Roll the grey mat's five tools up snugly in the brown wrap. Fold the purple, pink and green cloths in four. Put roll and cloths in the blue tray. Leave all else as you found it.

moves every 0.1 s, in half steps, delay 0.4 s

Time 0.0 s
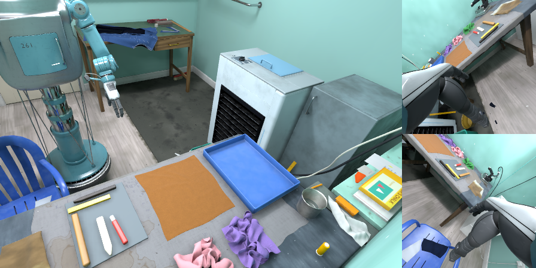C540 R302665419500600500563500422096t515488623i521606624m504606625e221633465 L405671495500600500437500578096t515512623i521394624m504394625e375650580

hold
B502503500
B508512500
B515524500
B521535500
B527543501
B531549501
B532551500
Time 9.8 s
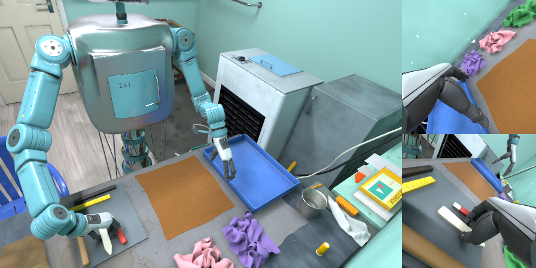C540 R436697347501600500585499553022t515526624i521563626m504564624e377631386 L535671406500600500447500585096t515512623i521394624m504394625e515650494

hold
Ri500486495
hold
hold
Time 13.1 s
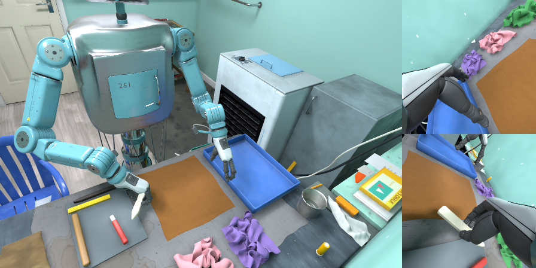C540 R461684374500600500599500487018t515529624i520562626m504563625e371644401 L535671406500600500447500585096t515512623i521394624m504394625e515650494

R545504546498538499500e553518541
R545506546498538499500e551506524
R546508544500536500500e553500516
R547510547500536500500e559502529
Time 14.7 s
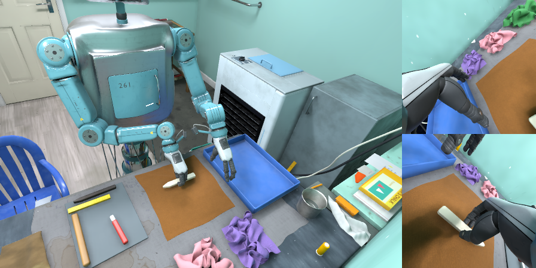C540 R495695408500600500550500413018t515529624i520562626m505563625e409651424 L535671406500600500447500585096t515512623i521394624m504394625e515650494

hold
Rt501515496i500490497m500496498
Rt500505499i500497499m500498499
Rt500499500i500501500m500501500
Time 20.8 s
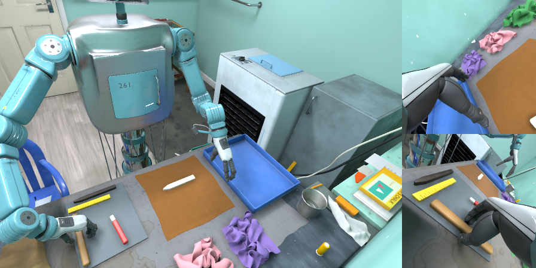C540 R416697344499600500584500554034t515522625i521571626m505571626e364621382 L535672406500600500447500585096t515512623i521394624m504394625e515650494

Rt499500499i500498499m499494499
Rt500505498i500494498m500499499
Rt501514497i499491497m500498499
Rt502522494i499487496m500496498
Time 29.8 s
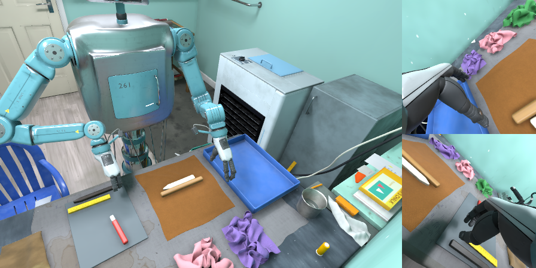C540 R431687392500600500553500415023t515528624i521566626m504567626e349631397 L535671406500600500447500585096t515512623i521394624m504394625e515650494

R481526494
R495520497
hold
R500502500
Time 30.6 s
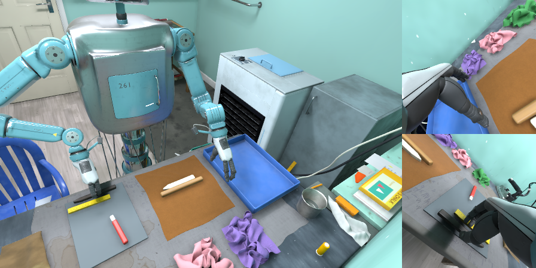C540 R414694389500600500553500415023t515528624i521566626m504567626e333618399 L535671406500600500447500585096t515512623i521394624m504394625e515650494

R500512500
R500512500
R500512500
R502512501
R501510503
hold
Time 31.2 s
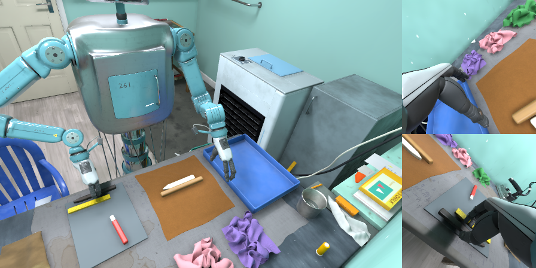C540 R414695389500600500553500415023t515528624i521566626m504567626e334619399 L535671406500600500447500585096t515512623i521394624m504394625e515650494

hold
hold
Rt500503500i500496500m500497500
Rt500505500i500494500m500495500
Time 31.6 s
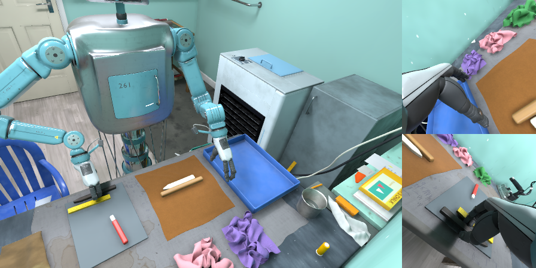C540 R414697389500600499553500415023t515528624i521566626m504566625e334620400 L535671406500600500447500585096t515512623i521394624m504394625e515650494

Ri500494500m500495500
Rt500504500i500494500m500495500
Rt500501500m500495500
Ri500497499m500499500
Rt501509497i500494497m500498498
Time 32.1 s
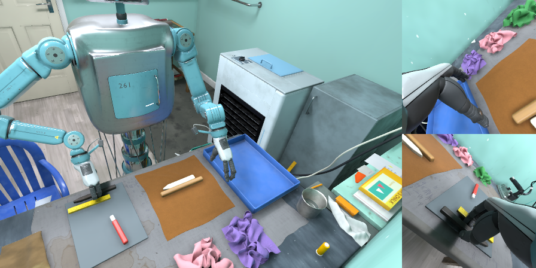C540 R414698389500600499553500415018t515530624i521563626m504564625e334620400 L535672406500600500447500585096t515512623i521394624m504394625e515650494

Rt502517495i499490496m500496498
Rt502520493i499488495m500495497
hold
Ri500486495m501494497
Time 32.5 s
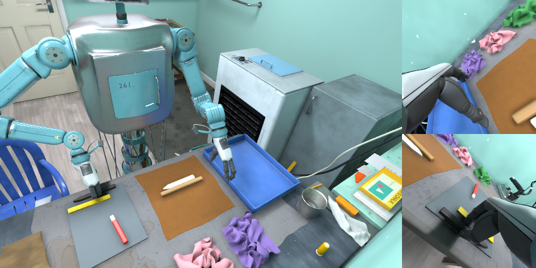C540 R414697389500600500553500415013t515531625i521559626m504559626e334620400 L535672406500600500447500585096t515512623i521394624m504394625e515650494

hold
hold
R501486498
R501472498
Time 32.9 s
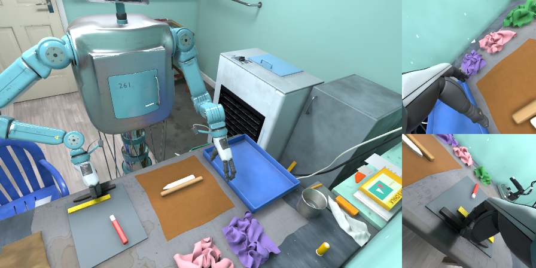C540 R414698389500600500553500415011t515533624i521559625m504560625e334620400 L535671406500600500447500585096t515512623i521394624m504394625e515650494

R503466499
R508466502
R526468508
R546472512
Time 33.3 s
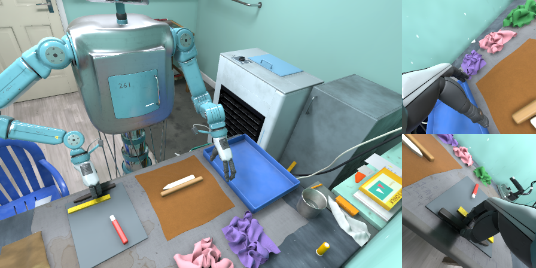C540 R414697389500600500553500415011t515533624i522558625m505560625e334620400 L535672406500600500447500585096t515512623i521394624m504394625e515650494

R572478520e557552488
R590482523
R599486524500502500500
R601490525
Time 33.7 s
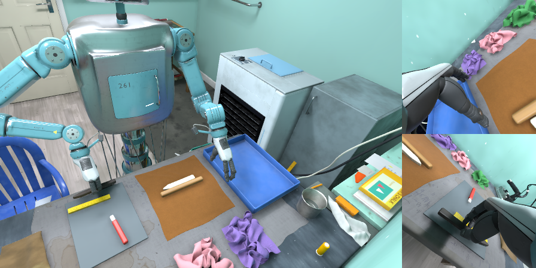C540 R416689390500600499553500415011t515533624i522558625m505560625e334618398 L535671406500600500447500585096t515512623i521394624m504394625e515650494

R601492525
R601494525e607544505
R601498525t503519493i498487495m500494498e607534505
R601500525
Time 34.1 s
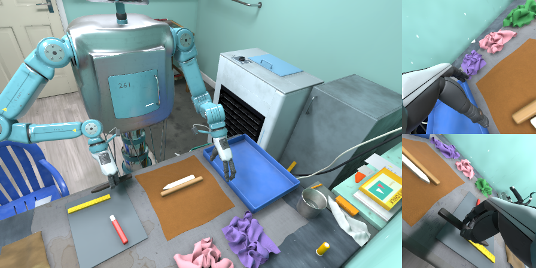C540 R434686394500600500553500415011t515533624i522558625m505560625e349632397 L535672406500600500447500585096t515512623i521394624m504394625e515650494

R600502522
R600502522
R601502520e600504522
R600504522e597496523
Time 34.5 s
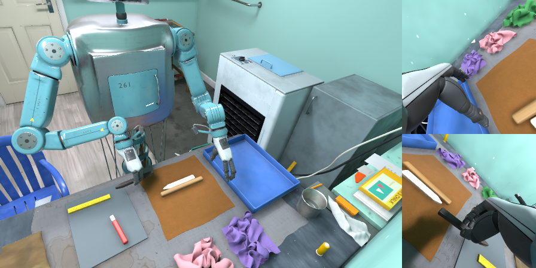C540 R455685399500600500552500415011t515533624i522558625m505560625e372642398 L535671406500600500447500585096t515512623i521394624m504394625e515650494

R594508521501502498500e588494527
R583512519
R560516515
R540518511
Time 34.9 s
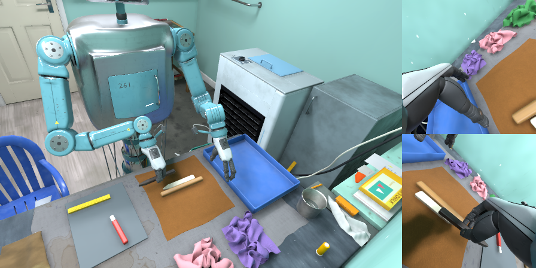C540 R477685404499600500552500415011t515533624i522558625m504560625e394645403 L535671406500600500447500585096t515512623i521394624m504394625e515650494

R519524506
R505524503
R499516502
hold
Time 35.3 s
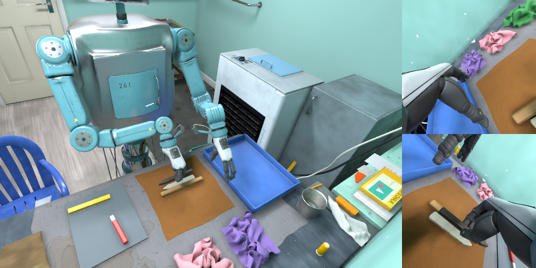C540 R493687407499600500551500414011t515533624i522558625m504560625e410644409 L535672406500600500447500585096t515512623i521394624m504394625e515650494

hold
hold
R502506501
R502512501
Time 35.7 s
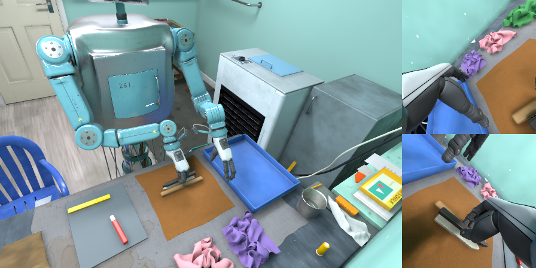C540 R496692409500600500551500414011t515533624i522558625m504560625e412644411 L535671406500600500447500585096t515512623i521394624m504394625e515650494

R502514501500502500500
R501512498
R500508500
hold
R500500500
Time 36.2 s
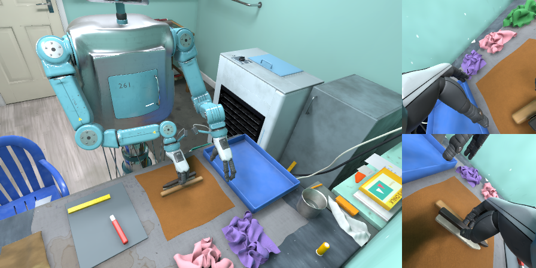C540 R497693409500600500552500414011t515533624i522558625m504560625e412645412 L535671406500600500447500585096t515512623i521394624m504394625e515650494

hold
Rt503514496i499490497m500495498
Rt501505499i500497499m500498499
Rt500499500i500501500m500501500
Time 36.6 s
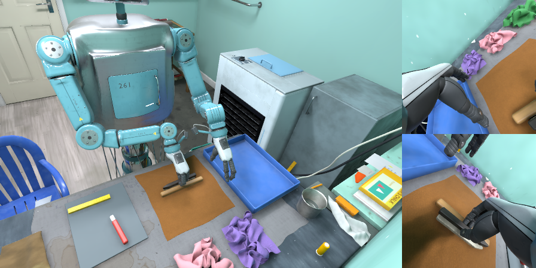C540 R497695409500600500551500414011t515533624i522558625m504560625e412645412 L535671406500600500447500585096t515512623i521394624m504394625e515650494

Rm500502500
Rt500499500i500502500m500502500
Rt500498500i500502500m500503500
Rt500494500i500507500m500505500
Rt500493500i500508500m500507500
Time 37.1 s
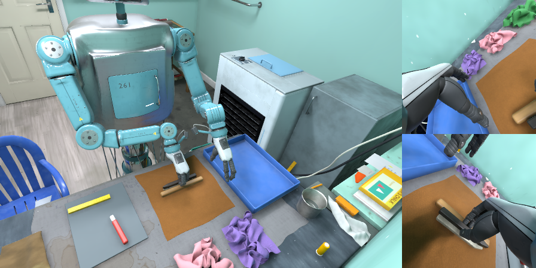C540 R497695408500600500551500414013t516532624i522560626m504560625e412645412 L535671406500600500447500585096t515512623i521394624m504394625e515650494

Rt500495500
hold
hold
hold
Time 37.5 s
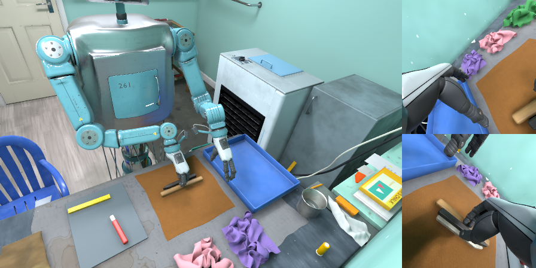C540 R497695408500600500551500414019t515529624i522563626m504564625e412645412 L535671406500600500447500585096t515512623i521394624m504394625e515650494

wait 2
R498482499t500497500i499503499m500503500
R497466498
R487458490500496500500e490492476
R479462481500490500500i500501500e477490464
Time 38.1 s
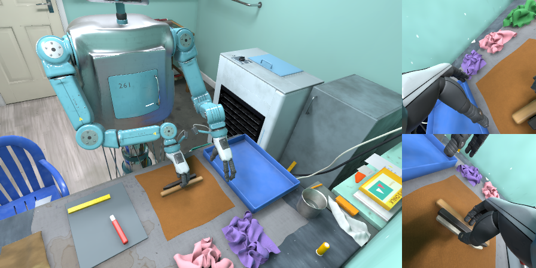C540 R497695408500600500551500414030t515524624i522569626m504569625e412645412 L535671406500600500447500585096t515512623i521394624m504394625e515650494

R470470472500478500500
R465480464500470500500
R464486459500464500500
R464488459500464500500
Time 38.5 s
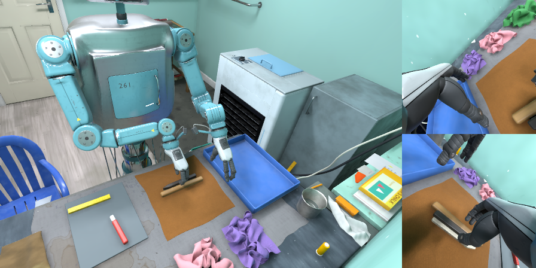C540 R495688407500600500552500415035t515522624i521572625m504572625e411644410 L535671406500600500447500585096t515512623i521394624m504394625e515650494

R465490460500464500500
R467494461502462501500
R466496463502462501500
R467496461500464500500
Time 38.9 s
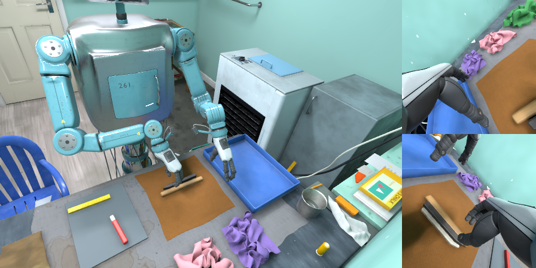C540 R489684401500600500568500426036t515522624i521572625m504572625e401642400 L535672406500600500447500585096t515512623i521394624m504394625e515650494

R465496460500464500500
R465496460500462500500e455456461
R465498460500462500500e458452465
R465500460502464501500
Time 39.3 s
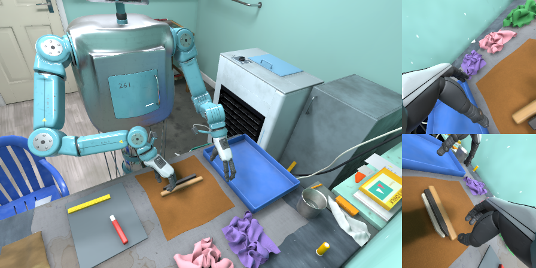C540 R480683391500600500587500450036t515522624i521572625m504572625e388636390 L535672406500600500447500585096t515512623i521394624m504394625e515650494

R464500459502464501500
R464502459500462500500
R465502457500462500500
R465502457500464500500
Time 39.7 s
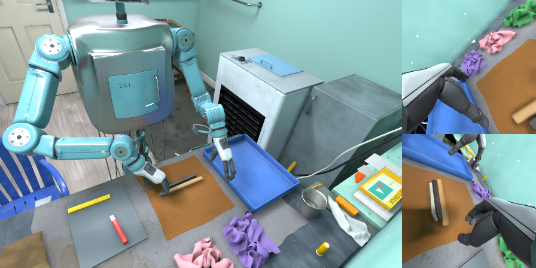C540 R473682383500600500597500476036t515522624i521572625m504572625e378627383 L535671406500600500447500585096t515512623i521394624m504394625e515650494

R465502457500464500500
R465504460500462500500
R465506460500462500500
R466506458500462500500
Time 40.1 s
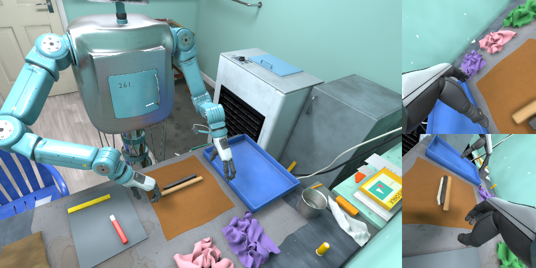C540 R465682374500600500600500503036t515522624i521572625m504572625e372619378 L535672406500600500447500585096t515512623i521394624m504394625e515650494

R465508457499462502500
R465510460499462502500
R465514460500462500500
R465518460500466500500
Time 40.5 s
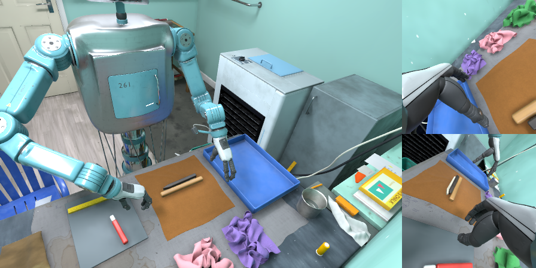C540 R458683365500600500596500529036t515522624i521572625m504572625e370615376 L535672406500600500447500585096t515512623i521394624m504394625e515650494

R470524467500474500500
R479526477500482500500
R488528489
R493526496
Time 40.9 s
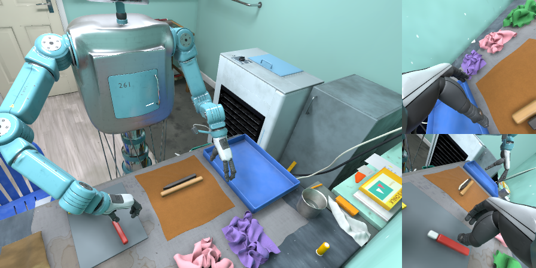C540 R451685357500600500586500551036t515522624i521572625m504572625e374616376 L535671406500600500447500585096t515512623i521394624m504394625e515650494

R498518499
hold
hold
hold
